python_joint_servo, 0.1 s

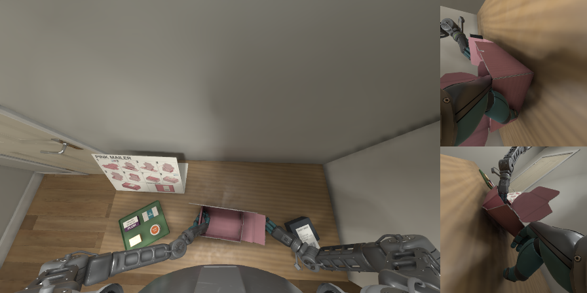R joints 16 57 -121 83 -109 -61 129, 105 -277 31, 46 19 -87, 37 84 38, 47, tips 15 16 125, 21 78 125, 4 77 125, -13 78 122. L joints -5 43 -85 94 -74 -33 27, 155 109 22, 75 7 -66, 10 97 22, 4, tips 12 -42 123, 20 -62 123, 4 -60 124, -12 -61 122. Torso joints 712. Base. Head 0 69. Camera 216 0 950, 36 0 -93, 0 -100 0
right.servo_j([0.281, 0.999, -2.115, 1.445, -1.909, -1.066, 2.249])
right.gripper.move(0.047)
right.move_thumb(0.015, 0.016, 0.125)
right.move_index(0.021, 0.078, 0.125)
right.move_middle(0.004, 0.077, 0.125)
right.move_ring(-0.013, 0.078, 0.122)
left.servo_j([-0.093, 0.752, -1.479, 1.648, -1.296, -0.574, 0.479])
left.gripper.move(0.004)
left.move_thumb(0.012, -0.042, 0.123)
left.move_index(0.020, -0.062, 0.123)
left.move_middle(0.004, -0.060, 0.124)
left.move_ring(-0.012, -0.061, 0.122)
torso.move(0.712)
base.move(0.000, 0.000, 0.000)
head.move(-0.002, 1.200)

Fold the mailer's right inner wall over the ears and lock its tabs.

right.servo_j([0.277, 0.997, -2.114, 1.451, -1.910, -1.075, 2.249])
right.move_middle(0.004, 0.078, 0.126)
left.servo_j([-0.098, 0.735, -1.483, 1.600, -1.391, -0.602, 0.538])
left.gripper.move(0.000)
left.move_thumb(0.020, -0.075, 0.104)
left.move_index(0.020, -0.047, 0.118)
left.move_middle(0.004, -0.051, 0.121)
torso.move(0.711)
head.move(-0.001, 1.200)
